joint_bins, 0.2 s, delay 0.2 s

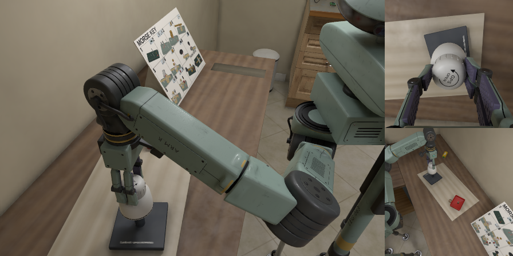R joints -68 110 67 88 69 113 165, 684 175 171, 0 0 -100, 21 98 0, 53. Torso joints 570. Base. Camera 553 578 664, 0 -77 -63, -100 0 0

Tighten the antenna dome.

126 131 131 128 125 125 95 144 128 128 128 128
